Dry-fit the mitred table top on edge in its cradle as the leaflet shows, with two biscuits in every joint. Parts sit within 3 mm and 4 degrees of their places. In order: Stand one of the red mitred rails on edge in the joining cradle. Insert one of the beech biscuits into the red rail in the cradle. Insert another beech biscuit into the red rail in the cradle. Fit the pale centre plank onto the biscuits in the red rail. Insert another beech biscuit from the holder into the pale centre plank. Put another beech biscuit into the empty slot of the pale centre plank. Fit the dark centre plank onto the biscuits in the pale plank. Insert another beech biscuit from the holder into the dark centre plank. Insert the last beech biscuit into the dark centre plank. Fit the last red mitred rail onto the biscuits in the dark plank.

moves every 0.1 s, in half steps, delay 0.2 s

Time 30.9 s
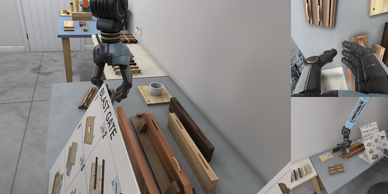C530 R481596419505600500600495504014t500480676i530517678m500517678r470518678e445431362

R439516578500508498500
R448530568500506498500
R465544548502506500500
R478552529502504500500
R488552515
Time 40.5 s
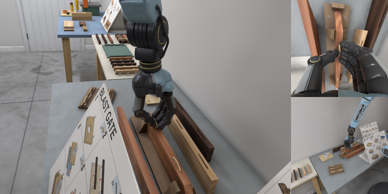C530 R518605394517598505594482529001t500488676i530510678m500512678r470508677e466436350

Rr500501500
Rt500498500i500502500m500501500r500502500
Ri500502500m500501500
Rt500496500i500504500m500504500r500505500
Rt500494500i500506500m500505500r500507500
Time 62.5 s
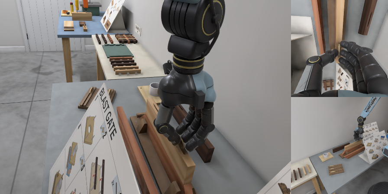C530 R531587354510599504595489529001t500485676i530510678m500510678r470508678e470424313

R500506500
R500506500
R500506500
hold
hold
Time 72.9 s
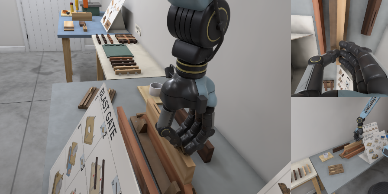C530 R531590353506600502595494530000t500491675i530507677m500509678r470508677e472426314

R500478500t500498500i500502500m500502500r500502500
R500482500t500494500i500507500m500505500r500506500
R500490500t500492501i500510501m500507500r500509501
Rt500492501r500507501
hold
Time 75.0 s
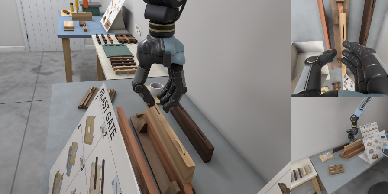C530 R516579383506600502598494519013t500481676i530517678m500517678r470517678e460422328

R449528596500510500500
R449530596500508500500
R451530596500508500500
R451528594502510500500
R449530596502510500500
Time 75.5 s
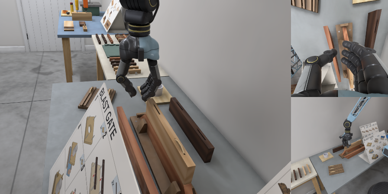C530 R502587408506600501599494511013t500481676i530517678m500517678r470517678e458428346

R448528598500510498500
R449528596500510498500e478540570
R448528598500508498500
R451530594502508500500
R449530596502510500500
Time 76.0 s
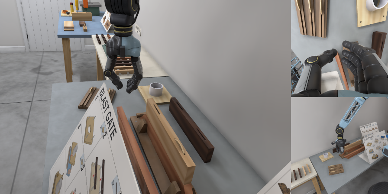C530 R489594432506600500600494502013t500481676i530517678m500517678r470517678e452437365

R449530596502510500500
R454532589500508498500
R461538575500508498500
R473546551
R484550528502504500500
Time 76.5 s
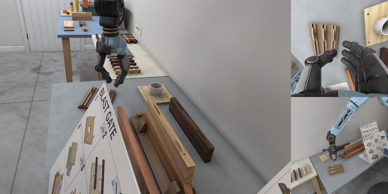C530 R476603458507600499600493494013t500481676i530517678m500517678r470517678e444452385

R495540509
R500526502502500500500
R500510500
hold
hold
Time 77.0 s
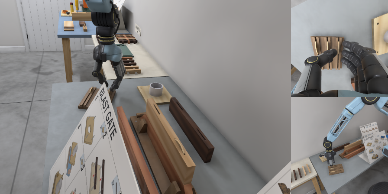C530 R473612464506600499599494491013t500481676i530517678m500517678r470517678e443459390

hold
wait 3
R500508500
R500516500502500500500
R500522500
R500520500
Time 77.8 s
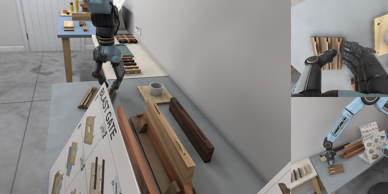C530 R473613464506600500599494491013t500481676i530517678m500517678r470517678e444459390

R500516498
R500514500
hold
hold
hold
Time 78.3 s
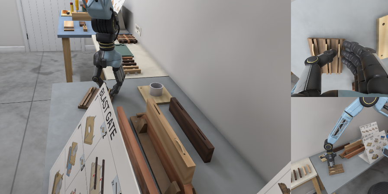C530 R473619464506600501599494491013t500481676i530517678m500517678r470517678e444463392

hold
Rt500502500i500498500m500499500r500498500
Rt500505500i500495500m500495500r500495500
Rt500505500
Rt500502500i500495500m500495500r500495500
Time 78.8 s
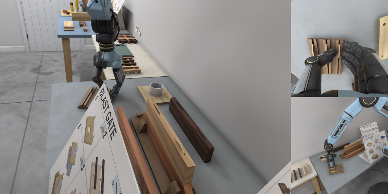C530 R473619464506600501599494491012t500481676i530516678m500516678r470516678e444462392

Rt500499500i500495500m500495500r500494500
Ri500495500m500495500
Rt500502500i500499500m500500499r500499500
Rt500504499i500500499m500501499r500500499
hold
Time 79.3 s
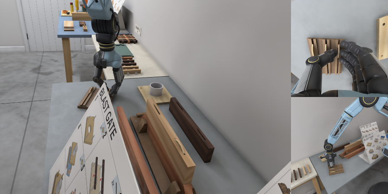C530 R473618464506600501599494491003t500483676i530509679m500509678r470510679e444462392

hold
hold
hold
R500498498
R500496498
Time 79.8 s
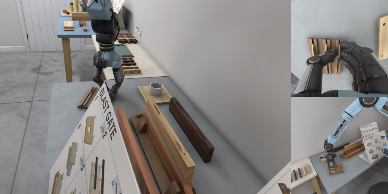C530 R473618464506600501599494491003t500485676i530511678m500511678r470511678e444462392

R500492500
R500484500m500499500
R500474500
R503462494
R507452491500498500500r500499500
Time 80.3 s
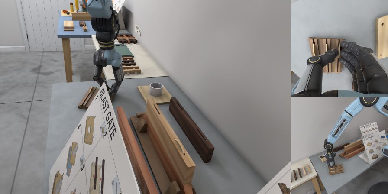C530 R473616464506600501599494491002t500486676i530510678m500511678r470511678e444461391

R515444476500496500500
R525442461500494500500
R539446439500490500500e524448445
R549456424500488498500e531450438
R559462411500486498500
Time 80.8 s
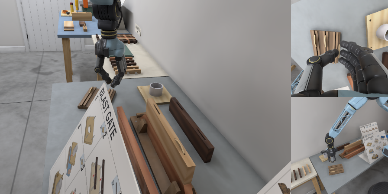C530 R478602457507600502600493496002t500486676i530510678m500511678r470510678e446449381

R561462407498486500500
R561462407498486500500
R559464409498486500500m500498500
R559464407500486498500
R559464407500486498500
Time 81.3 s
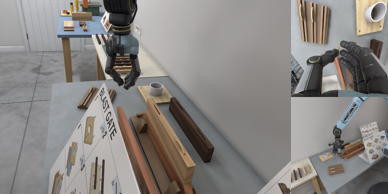C530 R491594436508600502599492507002t500486676i530510678m500511678r470510678e452439367

R559464407498486498500i500499500
R559464409498486500500
R561464409498486500500
R561466409500486500500
R554472416500488498500
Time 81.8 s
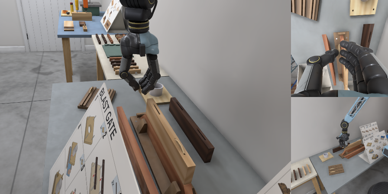C530 R508584410509600503597490521002t500486676i530509678m500511678r470510678e459428345

R544484429498490498500
R531508450498492500500m500498499
R520530470
R510536485500498500500
R503526494
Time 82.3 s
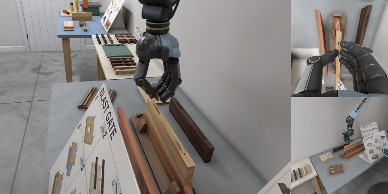C530 R518582395509599504595490529002t500486676i530509678m500511678r470510678e462425334

hold
R500504500
hold
hold
hold
hold
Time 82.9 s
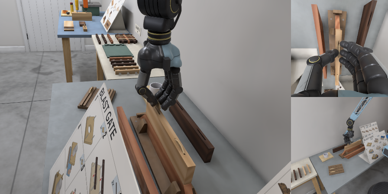C530 R519586394510599504595490529001t500486676i530509678m500511678r470510678e465428336

hold
R498504500501500492500
R496510499504500486500
R494510501
R498508500
R502506500
R500506500
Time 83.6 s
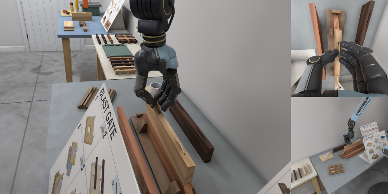C530 R518588394516599506594484529001t500486676i530509678m500511678r470510678e462427338

R500506500
R500506498
hold
R500500500
hold
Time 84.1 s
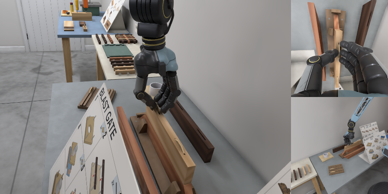C530 R518589394516599506594483529001t500486676i530509678m500511678r470510678e462428339

hold
hold
R500502500
R500504500
hold
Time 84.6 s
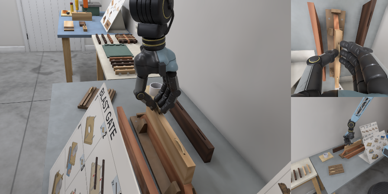C530 R518589394516599506594483529001t500486676i530509678m500511678r470510678e462428339

hold
R500500498m500499500
Rt500499500m500499500
R500498500i500501500m500501500r500501500
hold
Rt500498500i500502500m500502500r500502500
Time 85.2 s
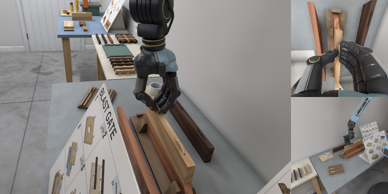C530 R518590394516599506594483529002t500486676i530509678m500511678r470510678e462428340

Ri500502500r500502500
Rt500495500i500506500m500506500r500506500
Rt500496500i500506500r500506500
hold
hold
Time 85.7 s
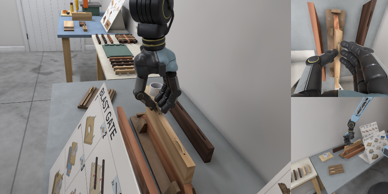C530 R518590394516599506594483529007t500483676i530512678m500514678r470513678e462428340

Ri500502500
hold
R500498498t500498500i500502500m500502500r500502500
R500488498t500494500i500505500m500505500r500506500
R500476500t500491500i500509500m500508500r500509500
R504458503t500491500i500509500m500508500r500509500
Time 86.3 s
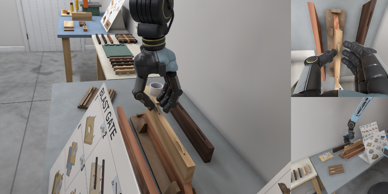C530 R518589394516599506594483529016t500480676i530518678m500518678r470518678e462428340

R513450506e490482472
R530462514500500498500e504494482
R547486523r500501500
R566518533500502498500
R579542539502502498500
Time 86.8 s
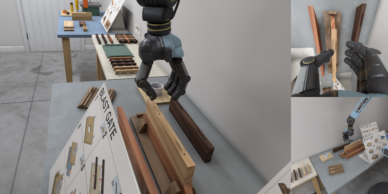C530 R522580396517598506594482529033t500470676i530527678m500527678r470528678e460424335

R585554540503500496500
R586556538
R574556534501500496500
R563560529501502496500
R542558520
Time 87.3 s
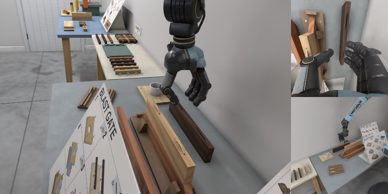C530 R542591406518598506594481528034t500470676i530528678m500527678r470528678e474438342

R521554511503500496500
R506540503
R500526500
hold
hold
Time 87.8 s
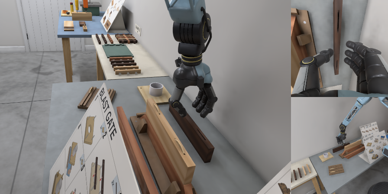C530 R550604409519598507594480528034t500470676i530528678m500527678r470528678e482450349

R500498498
R500500498
hold
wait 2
R500508500
R500518500
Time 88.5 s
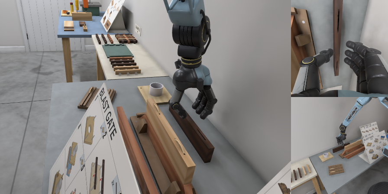C530 R550604409520598507594479528034t500470676i530528678m500527678r470528678e482451350

R500530500
R500534500
R498538500
R500536500
R500528500
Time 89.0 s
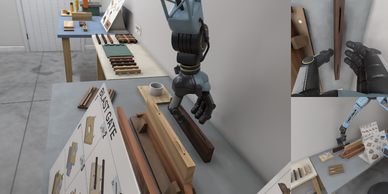C530 R550611409520598507594479528034t500470676i530528678m500527678r470528678e484454352

R500518500
R500508500
hold
hold
hold
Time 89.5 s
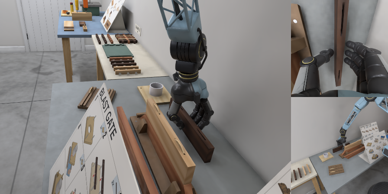C530 R550616409520598507594479528034t500470676i530528678m500527678r470528678e485458354

Rt500503500i500497500m500496500r500497500
Rt500505500i500496500m500495500r500495500
Rm500495500
Rt500505500i500496500m500495500r500495500
Rt500505500i500496500m500495500r500495500
Rt500505500i500496500m500495500r500495500
Rt500499500i500496500m500494500r500495500
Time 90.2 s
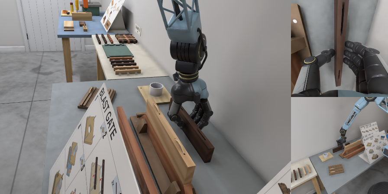C530 R550616409520598507594479528024t500475676i530524678m500522678r470523678e485458354

Ri500496500m500494500r500495500
Ri500496501m500500499r500495500
Ri500496500m500501499r500501500
Ri500495500r500501500
Ri500494500
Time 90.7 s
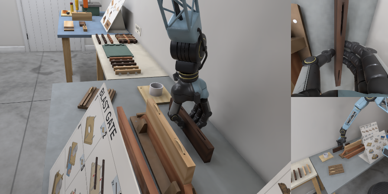C530 R550616409520598507594479528019t500475676i530518678m500516679r470516678e485458354

Rt500506498i500497499m500497499r500496499
Rt500517494i500493497m500492498r500490497
Rt500526489i500488494m500487495r500485494
Rt500527488i500486494m500487495r500485494
R500492500t500527488i500485494m500487495r500485494
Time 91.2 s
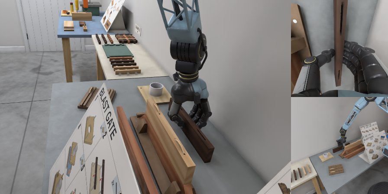C530 R550616409520598507594479528017t500476675i530515678m500516677r470516678e485458354

R500482500m500487495
R498464498
R499450496
R495436491
R488430482
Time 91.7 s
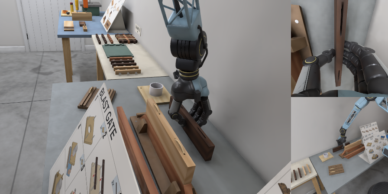C530 R550613409520598507594479528014t500477675i530514678m500515677r470515678e484456353

R478426469498500502500
R468428455e471438448
R459430442499500504500e468434439
R453432431e462432436
R449432428499498504500
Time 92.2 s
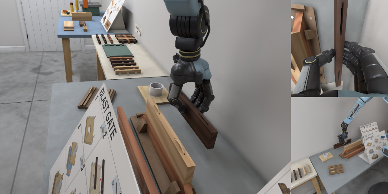C530 R546596403520598506594479528014t500477675i530514678m500515677r470515678e478442344

R447434428497498504500
R451434431
R453438433499500504500
R458448440499500506500
R465462449
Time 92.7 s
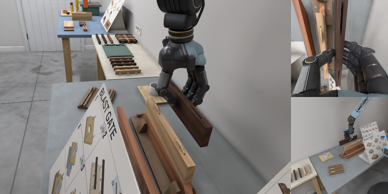C530 R532578384518598506594481529014t500477675i530514678m500515677r470515678e463422325

R475486462
R481514475
R490530486
R497530495498500502500
R500516500
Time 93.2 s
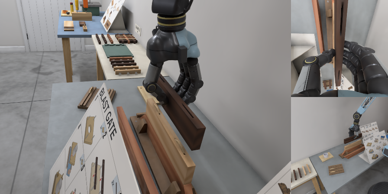C530 R525573374516599506594483529014t500477675i530514678m500515677r470515678e458418319

R500504500
hold
hold
hold
hold
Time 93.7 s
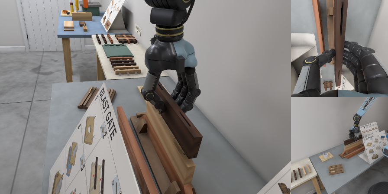C530 R525577373515599505594484529014t500477675i530514678m500515677r470515678e460419321

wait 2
R502506500502500498500
R504512501503500494500
R502514500
R500510500
R500508498
R500506498
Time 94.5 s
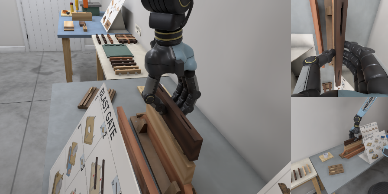C530 R525580374517598506594482529014t500477675i530514678m500515677r470515678e461420323

R498506500
R498506500
R500508500
R500508500
R500508500
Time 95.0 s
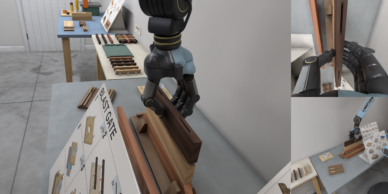C530 R525582374517598506594482529014t500477675i530515678m500515677r470515678e461421324

R500506500
R500504500
hold
hold
hold
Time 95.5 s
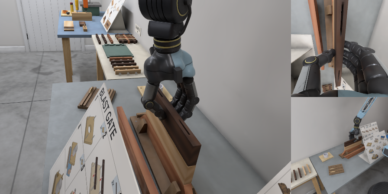C530 R525583374517598506594481529014t500477675i530515678m500515677r470515678e462422325

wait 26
Rt500526489i500485493
hold
hold
hold
hold
hold
hold
hold
hold
hold
hold
hold
hold
hold
hold
hold
hold
Rt500519492i500488495m500490496r500489496
R500502498t500507498i500496499m500496499r500496499
Rt500499500i500501500m500501500r500501500
